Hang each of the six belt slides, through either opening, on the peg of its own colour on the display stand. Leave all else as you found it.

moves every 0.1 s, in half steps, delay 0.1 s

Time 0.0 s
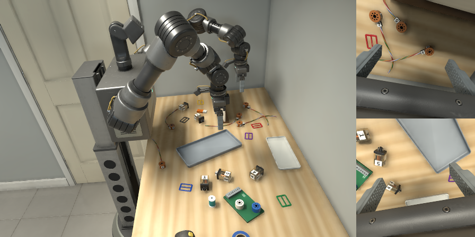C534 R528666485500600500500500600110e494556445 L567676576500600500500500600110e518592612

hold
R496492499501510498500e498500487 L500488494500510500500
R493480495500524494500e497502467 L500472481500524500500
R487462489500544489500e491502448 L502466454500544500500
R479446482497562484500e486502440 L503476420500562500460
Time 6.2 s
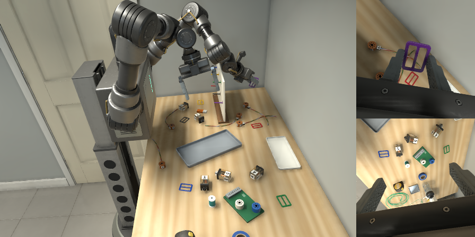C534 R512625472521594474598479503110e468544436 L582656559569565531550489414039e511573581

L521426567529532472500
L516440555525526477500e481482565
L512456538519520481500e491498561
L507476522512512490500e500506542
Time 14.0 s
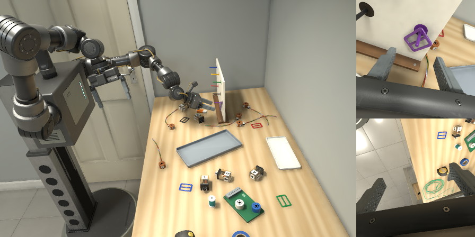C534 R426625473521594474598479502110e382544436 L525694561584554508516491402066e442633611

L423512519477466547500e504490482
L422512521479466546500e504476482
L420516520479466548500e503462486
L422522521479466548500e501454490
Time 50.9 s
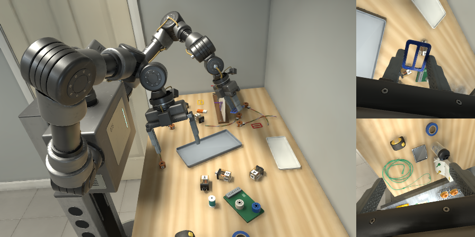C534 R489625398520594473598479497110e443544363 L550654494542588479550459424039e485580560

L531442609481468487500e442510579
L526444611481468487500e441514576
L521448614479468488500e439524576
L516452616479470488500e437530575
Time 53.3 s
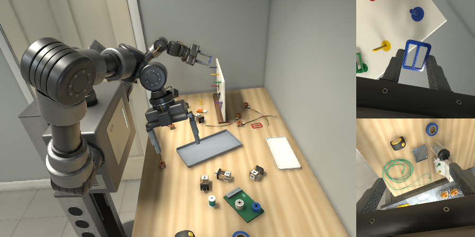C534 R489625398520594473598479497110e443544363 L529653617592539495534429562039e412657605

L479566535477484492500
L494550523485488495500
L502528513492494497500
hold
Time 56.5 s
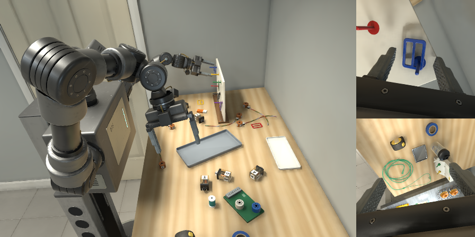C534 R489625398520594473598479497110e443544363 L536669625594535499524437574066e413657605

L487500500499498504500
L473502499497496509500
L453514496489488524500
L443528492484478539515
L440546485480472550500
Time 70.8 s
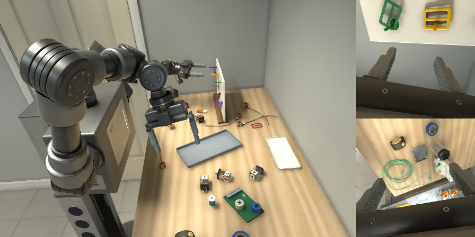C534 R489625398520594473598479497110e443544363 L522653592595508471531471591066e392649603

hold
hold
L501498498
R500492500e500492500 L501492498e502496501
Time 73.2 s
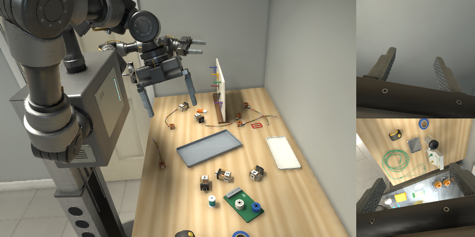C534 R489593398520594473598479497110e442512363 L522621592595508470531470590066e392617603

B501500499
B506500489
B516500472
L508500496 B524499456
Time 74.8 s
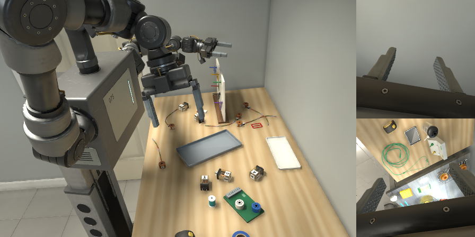C534 R492593384516594470596479484110e441512356 L552621572590508457543470585066e425617601

hold
hold
L504502476511510500500
L504502453522520499500
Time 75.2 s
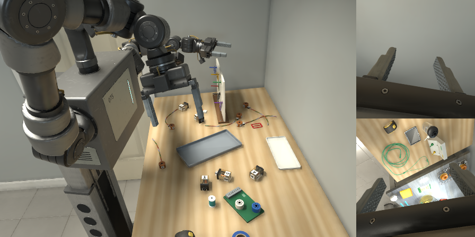C534 R492593384516594470596479484110e441512356 L552621571589509456544469584066e425616601

L514506426534534500500
L529512408542542500492
L545522397548548502500
L557532395549550500500
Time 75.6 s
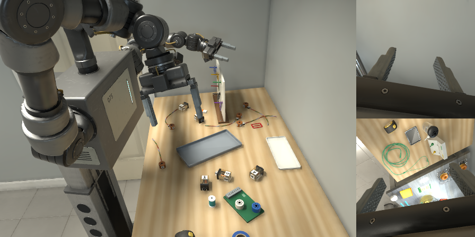C534 R492593385516594470596479484110e441512356 L556623555576522439562450560057e439608604

L563546401551550501500
L563558412549548500500
L562572427551548501500
L561584437549548500500
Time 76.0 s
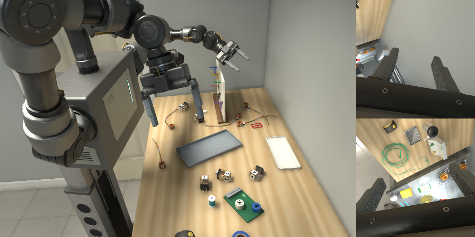C534 R492593384516594470596479484110e441512356 L568633538555543428575437519058e466599600

L558596451551548501500e644464443
L552606461549548500500e637464432
L545610476551548499500e629472425
L536618488551548499500e621480418
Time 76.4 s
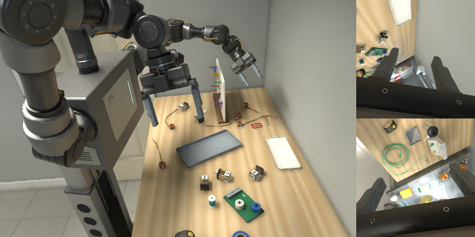C534 R492593384516594470596479484110e441512356 L578652530532566432574438475058e491593588

L529622496551548499500e613488409
L523626506551548501500
L521626514551548501500
L516626521551548499500e588532398
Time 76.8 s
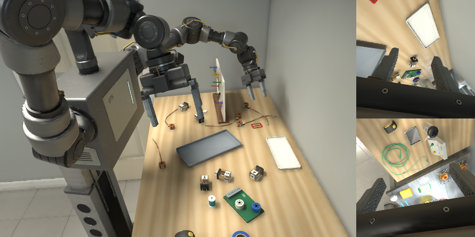C534 R492593384516594470596479484110e441512357 L583679531511587452556455431058e512593570

L512624526551548499500e579552399
L507624528551548499500e566568398
L504618531551548499500e555572401
L499604532549548499500e541572410
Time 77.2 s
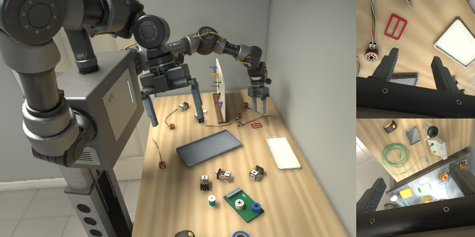C534 R492593384516594470596479484110e441512356 L585701536501598480530481406058e525604550

L498582529542540500500e528564423
L498560523534532500500e518548443
L499534515520518499500
hold
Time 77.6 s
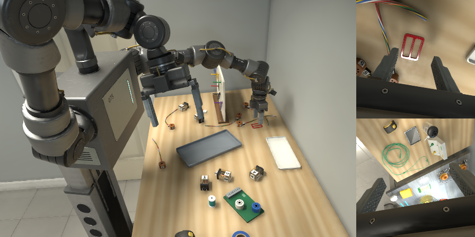C534 R492593384516594470596479484110e441512356 L585711540500600499511499401058e528613539

L501502504503500499500
hold
hold
hold
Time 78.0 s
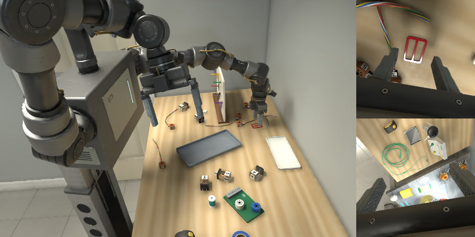C534 R492593384516594470596479484110e441512356 L585711540500600500511500401058e528613538

L498514499
L496528501
L495538502500502500500
L499534502
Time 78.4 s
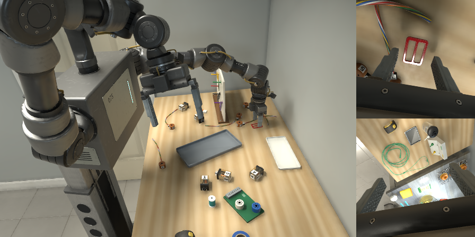C534 R492593384516594470596479484110e441512356 L584715540500600500511500401058e528617537

L499526502
L500516500
L500508500
hold
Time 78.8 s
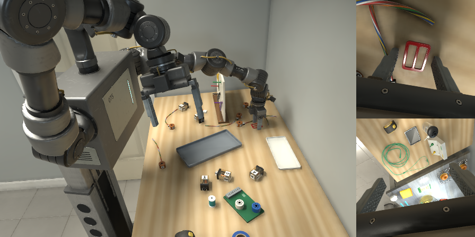C534 R492593384516594470596479484110e441512356 L584719540500600500511500401058e528620535

L500502500
L500502500500500500460
L500502500499500502460
L500504500499500502460
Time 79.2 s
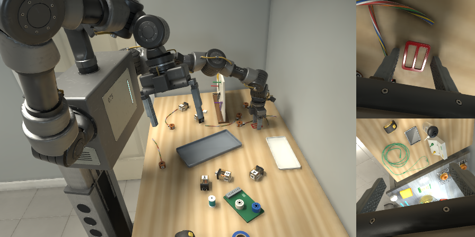C534 R492593384516594470596479484110e441512356 L584719540500600500511500401040e528620535

L500504500500500500460
hold
hold
hold
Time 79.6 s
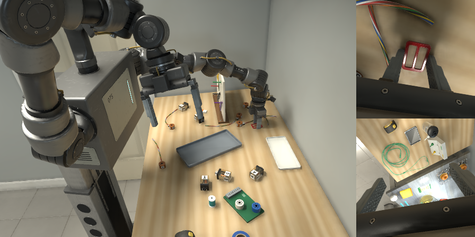C534 R492593384516594470596479484110e441512356 L584719540500600500511500401039e528620535

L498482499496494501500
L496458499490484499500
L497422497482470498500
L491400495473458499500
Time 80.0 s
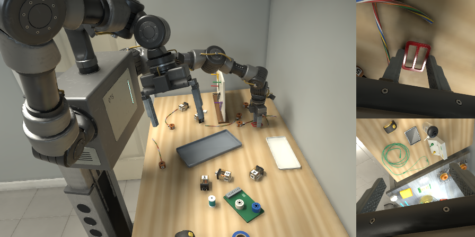C534 R492593384516594470596479484110e441512356 L584713540501600495520495402039e527614542

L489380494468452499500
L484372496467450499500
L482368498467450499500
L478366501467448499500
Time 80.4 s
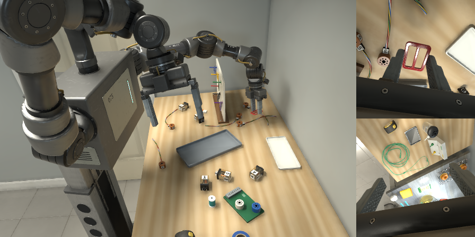C534 R492593384516594470596479484110e441512356 L582690539507597476549475416039e518602562

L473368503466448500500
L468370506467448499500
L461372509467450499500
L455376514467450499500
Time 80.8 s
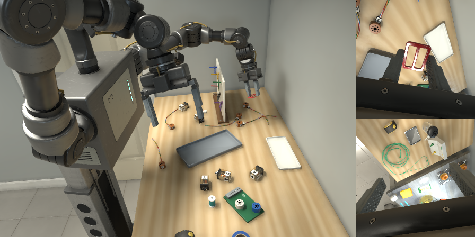C534 R492593384516594470596479484110e441512356 L576666540519590460572460443039e503596580

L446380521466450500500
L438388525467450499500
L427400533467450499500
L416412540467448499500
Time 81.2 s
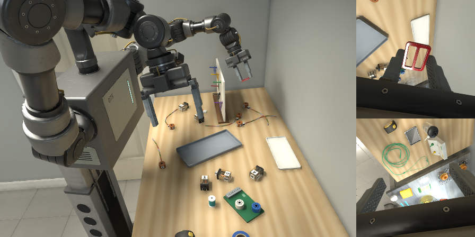C534 R492593384516594470596479484110e441512356 L565644545535580451584451479039e482596594

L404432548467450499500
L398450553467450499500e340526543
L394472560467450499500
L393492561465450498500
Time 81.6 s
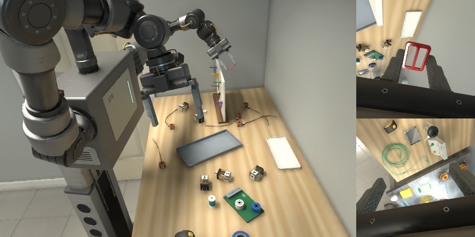C534 R492593384516594470596479484110e441512356 L547634555552569450584449518039e452600603

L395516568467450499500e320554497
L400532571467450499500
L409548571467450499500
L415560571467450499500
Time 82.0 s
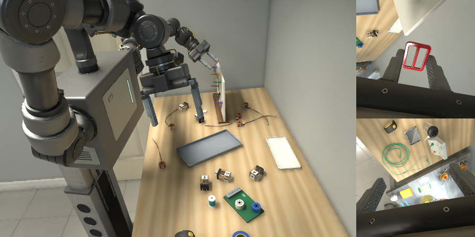C534 R492593384516594470596479484110e442512356 L529639568568558456572457554039e420610601

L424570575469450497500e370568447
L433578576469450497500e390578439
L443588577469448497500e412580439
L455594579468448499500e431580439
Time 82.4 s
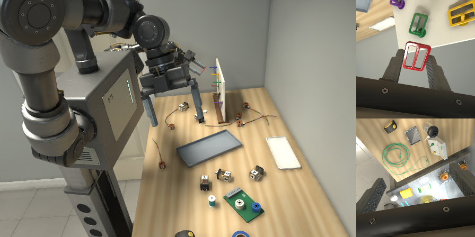C534 R492593384516594470596479484110e441512356 L514655585583549472545473585039e398624591

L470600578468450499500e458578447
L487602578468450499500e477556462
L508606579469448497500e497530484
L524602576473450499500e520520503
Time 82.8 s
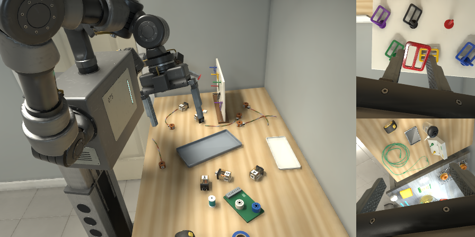C534 R492593384516594470596479484110e441512356 L513675599589544491514492599039e392635584

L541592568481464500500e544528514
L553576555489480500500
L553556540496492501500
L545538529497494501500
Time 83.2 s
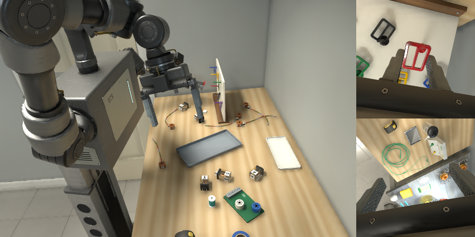C534 R492593384516594470596479484110e441512356 L521688608590543499502500600039e402641586

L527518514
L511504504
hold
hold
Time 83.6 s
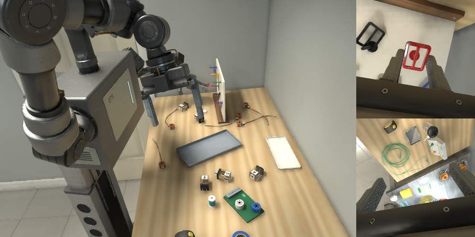C534 R492593384516594470596479484110e441512356 L524690610590544500500500600039e406642587

hold
L515500512
L524502521
L529502521
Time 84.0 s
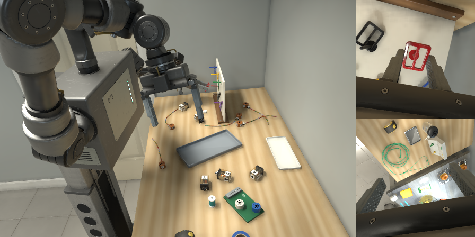C534 R492593384516594470596479484110e441512356 L527690612590544500500500600039e408642588

L522504510500500500500
L523502502
L528502499
L530508500
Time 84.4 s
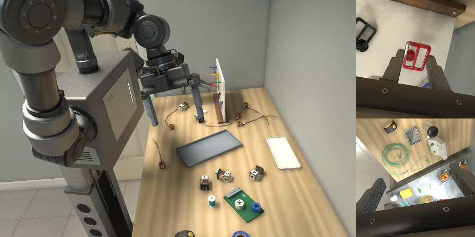C534 R492593384516594470596479484110e441512356 L532691613590544500500500600039e413643589

L528512499
L519514500
L513512500500500500527
L504510499
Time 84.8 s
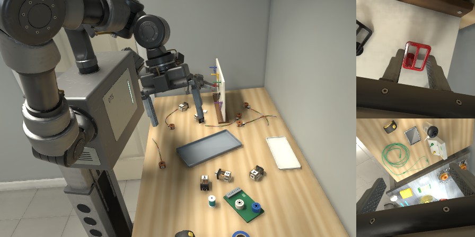C534 R492593384516594470596479484110e441512356 L535693613590544500500500600039e417644590

L501504498
hold
hold
hold
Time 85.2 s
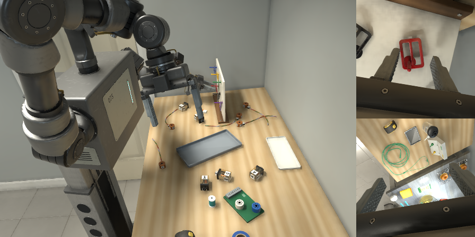C534 R492593384516594470596479484110e441512356 L536694613590544500500500600066e417645590

hold
hold
hold
L477492498
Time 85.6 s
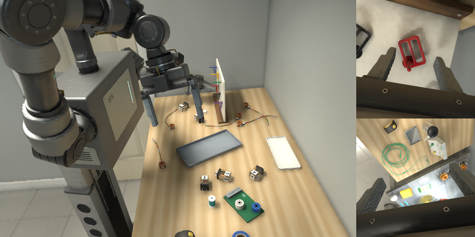C534 R492593384516594470596479484110e441512356 L536694613590544500500500600066e417645590

L451484493
L423466485
L409446476500500500540
L408432467500500500540
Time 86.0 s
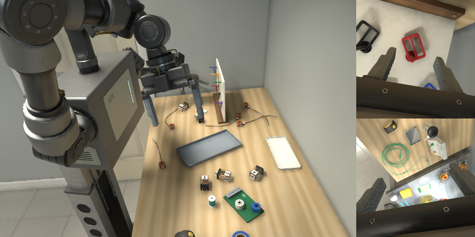C534 R492593385516594470596479484110e441512356 L524688611590544500500500600067e405641587

L415428463500500500540
L432440469501502498528e425452477
L448458479e445450487
L468480489e470462496
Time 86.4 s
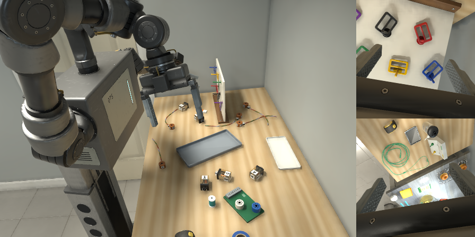C534 R492593384516594470596479484110e441512356 L510677606590544500500499600110e390631584

L487494495e487480500
Le498498499
hold
hold
